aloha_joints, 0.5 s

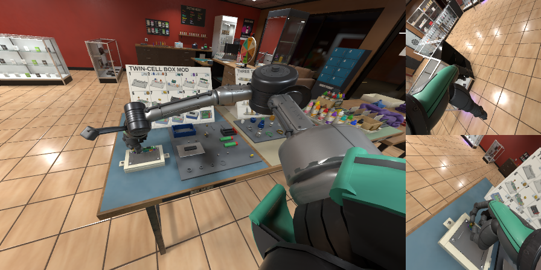R joints 116 44 -115 110 57 -64 84, 559 -132 36, 6 0 -100, 99 -11 6, 0, tips 12 37 107, 25 53 108, 7 44 73, -10 41 65, -22 40 59. L joints 110 68 -61 106 69 -111 58, 477 360 298, 0 0 -100, -85 -53 0, 96, tips 15 12 123, 21 -106 124, 4 -106 125, -13 -107 122, -28 -104 102. Torso joints 232. Base. Head -40 30. Camera 130 -58 399, 59 -56 -59, -64 -76 9
[1.921, 1.183, -1.072, 1.850, 1.204, -1.946, 1.009, 1.00, 0.015, 0.012, 0.123, 0.021, -0.106, 0.124, 0.004, -0.106, 0.125, -0.013, -0.107, 0.122, -0.028, -0.104, 0.102, 2.031, 0.760, -2.009, 1.927, 0.988, -1.124, 1.475, 0.00, 0.012, 0.037, 0.107, 0.025, 0.053, 0.108, 0.007, 0.044, 0.073, -0.010, 0.041, 0.065, -0.022, 0.040, 0.059, 0.232, 0.000, 0.000, 0.000, -0.704, 0.522]

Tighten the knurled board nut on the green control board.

[1.921, 1.182, -1.071, 1.850, 1.204, -1.946, 1.009, 1.00, 0.015, 0.012, 0.123, 0.021, -0.106, 0.124, 0.004, -0.106, 0.125, -0.013, -0.107, 0.122, -0.028, -0.104, 0.102, 2.029, 0.761, -2.010, 1.928, 0.987, -1.123, 1.476, 0.01, 0.018, 0.040, 0.105, 0.020, 0.051, 0.105, 0.007, 0.044, 0.073, -0.010, 0.041, 0.064, -0.022, 0.040, 0.059, 0.232, 0.000, 0.000, 0.000, -0.703, 0.523]
